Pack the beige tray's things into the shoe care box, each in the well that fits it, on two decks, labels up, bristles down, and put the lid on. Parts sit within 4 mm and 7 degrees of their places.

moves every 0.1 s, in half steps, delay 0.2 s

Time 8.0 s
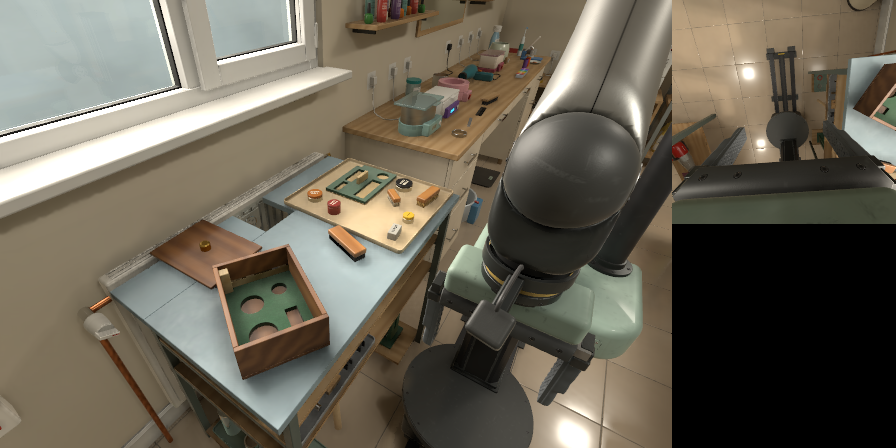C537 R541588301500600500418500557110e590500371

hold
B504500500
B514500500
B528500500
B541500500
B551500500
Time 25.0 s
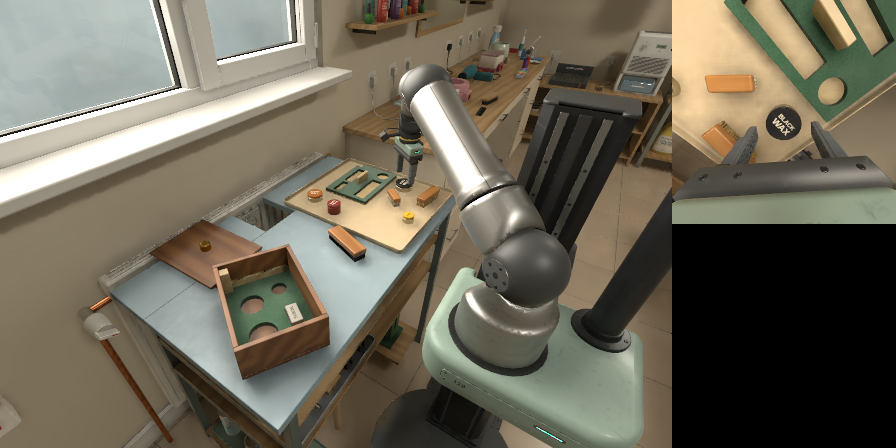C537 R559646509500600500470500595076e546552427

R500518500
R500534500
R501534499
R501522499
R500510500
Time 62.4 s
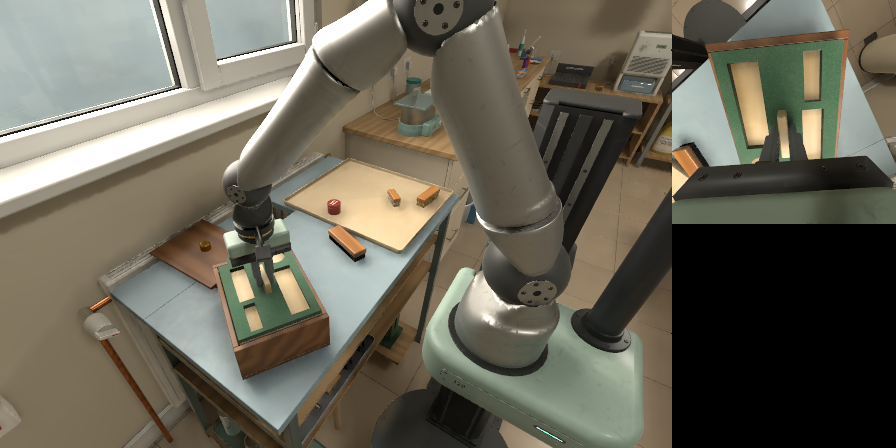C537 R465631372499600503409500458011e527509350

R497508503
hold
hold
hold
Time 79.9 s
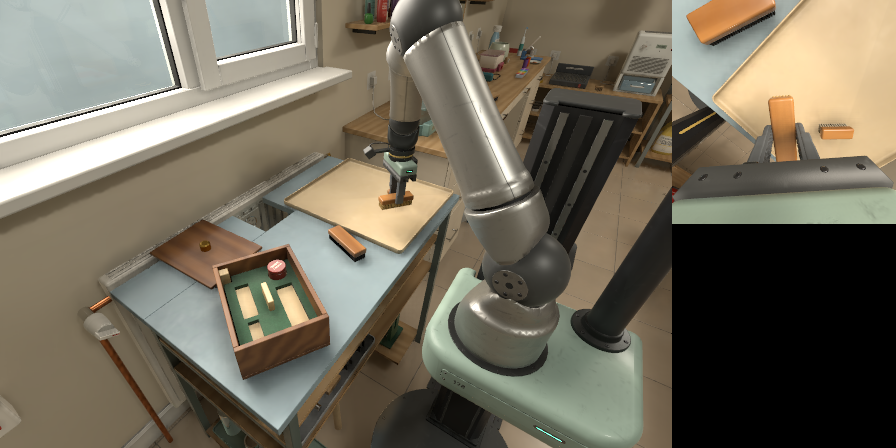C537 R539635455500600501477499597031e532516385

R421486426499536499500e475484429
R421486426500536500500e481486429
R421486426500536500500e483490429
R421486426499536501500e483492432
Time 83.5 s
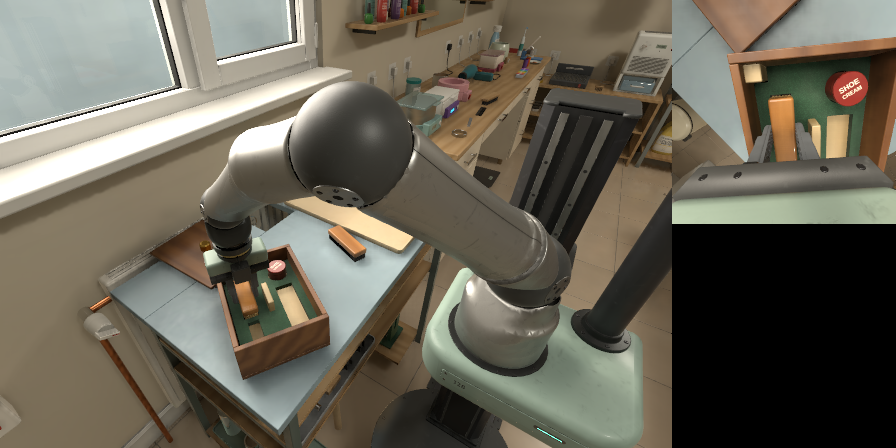C537 R453642373500600500591500542031e504532318

hold
hold
R500500500500500500510
R500500500500500500507
hold
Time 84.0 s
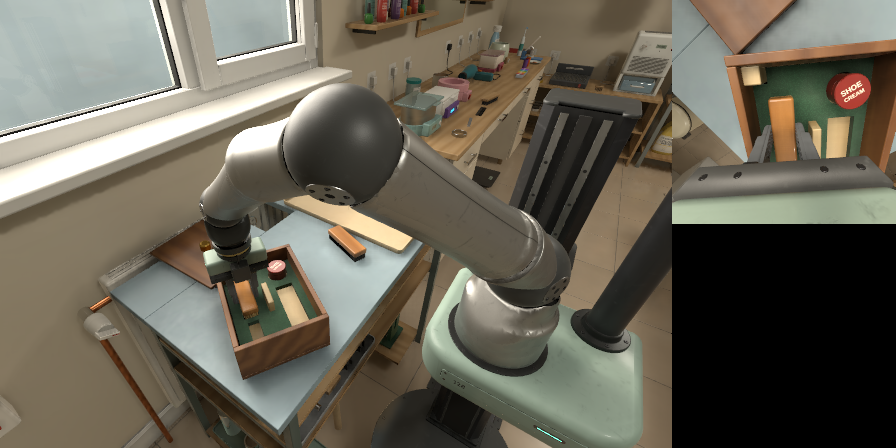C537 R453642373500600500591500542031e503532318

hold
hold
hold
R500480500
R503456503e518482493
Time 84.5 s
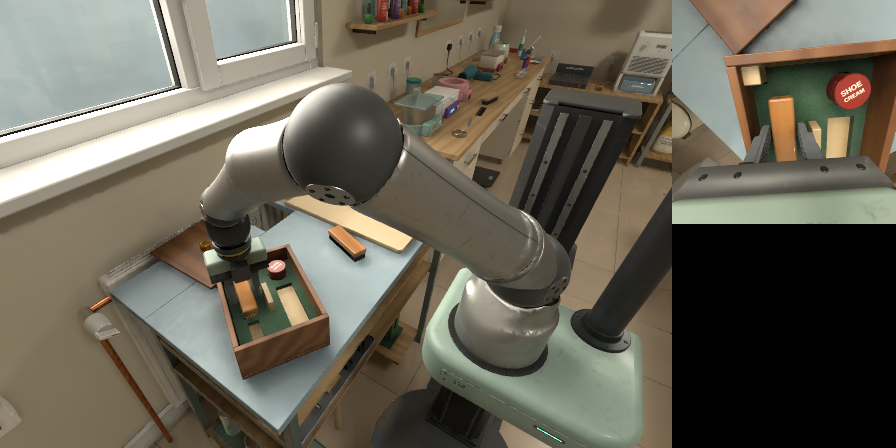C537 R453642373500600500591500542038e503532318

R514438514e527470499
R528432531500498500520e534462512
R549448553500496500500e530462527
R565474568500496500500e521470538
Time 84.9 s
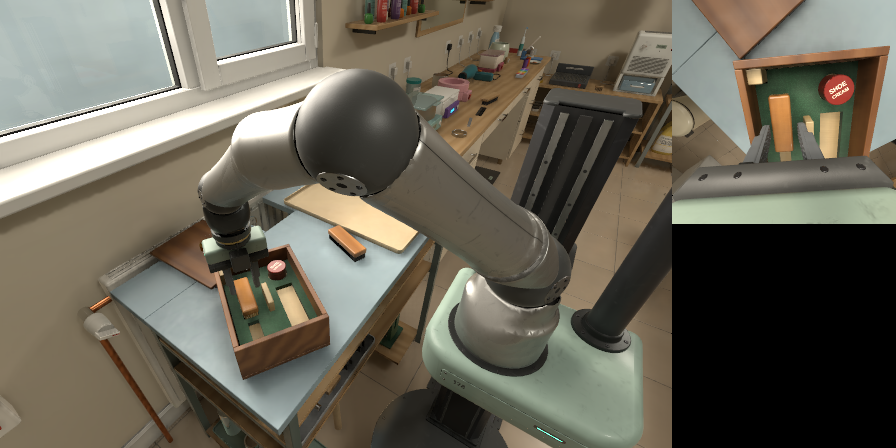C537 R455632376500600500590500543038e509526319

R569494575500494500500e511476545
R569504575500494500500e505482548
R570508574500494500500e503488548
R570508574500494497500e503490551
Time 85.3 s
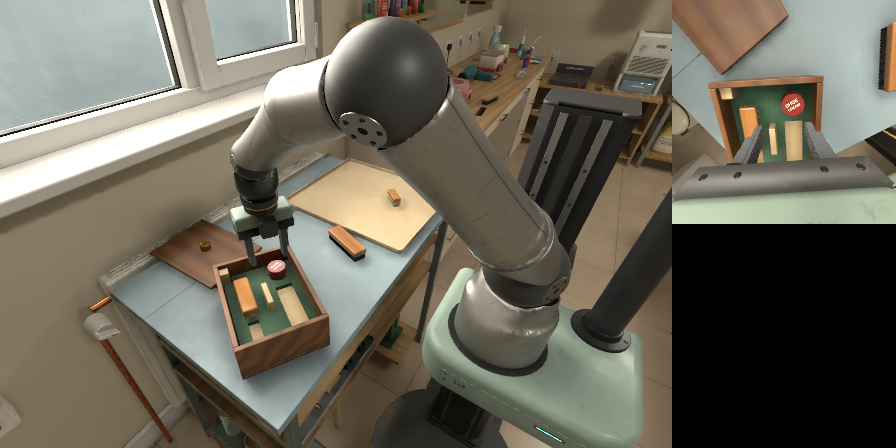C537 R469627391499600500589501546058e512520328

R569508575501494499500e501492555
R570510577500494500500e501494555
R572508575500494500500
R570510574501494499500
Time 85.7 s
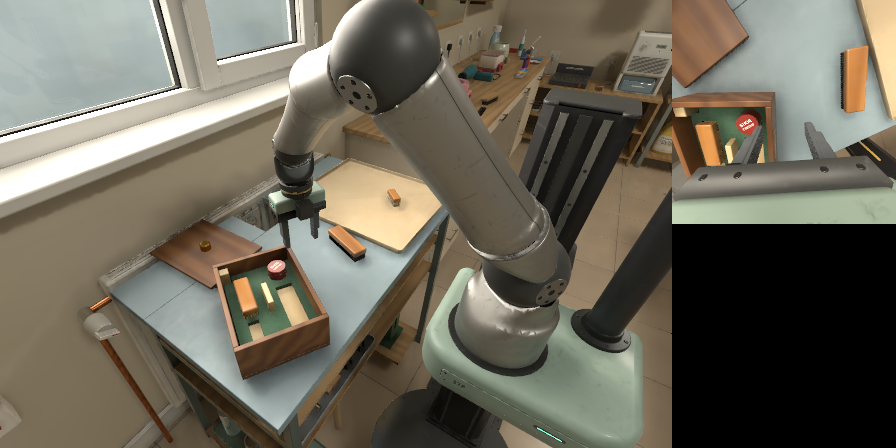C537 R487629409500600500586500551058e513518340

R567518574501494499500
R565528571500494500500
R555544561500496500500
R541558544500496500500
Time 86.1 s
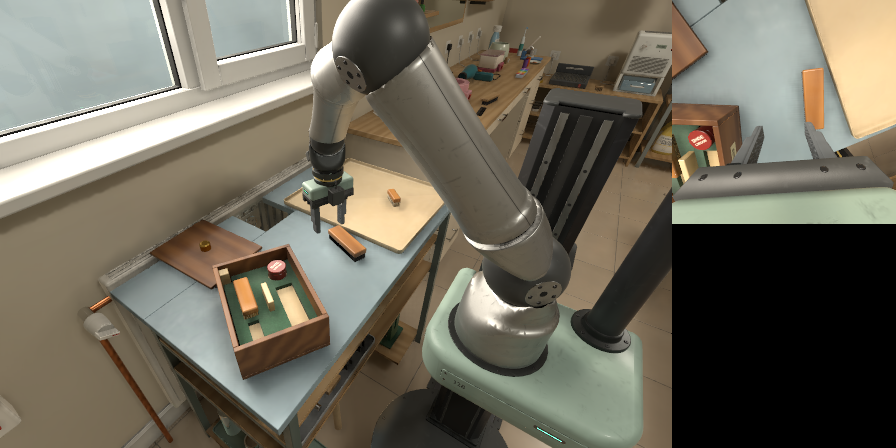C537 R500632424500600500584500554058e513519355

R522554523
R508538509e482520518
R500520500
hold
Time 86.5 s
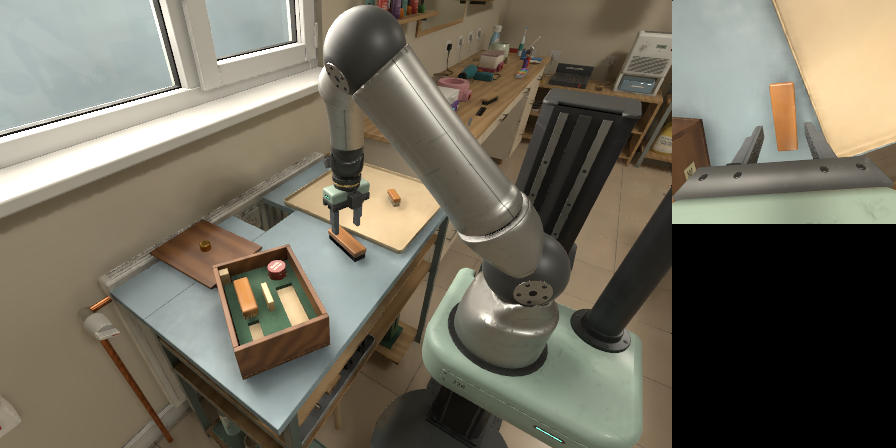C537 R508643432500600499583500556058e509524365

hold
hold
hold
R500518500
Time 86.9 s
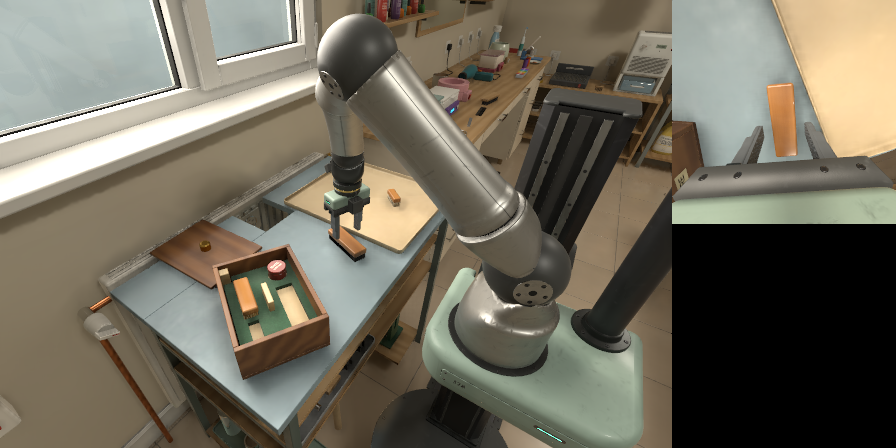C537 R508645432500600500583500556058e508525365

R500536500
R500536500
R500526500
R500512500
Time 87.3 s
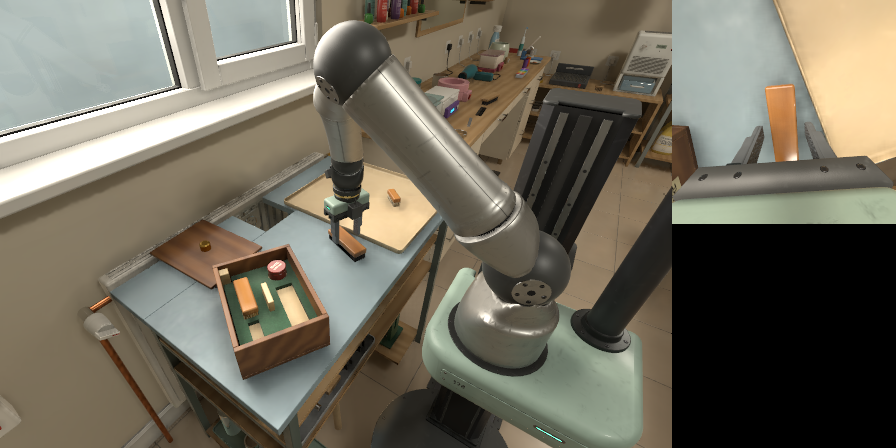C537 R508651432500600500583500556058e506528368

hold
hold
R500500500500500500471
hold
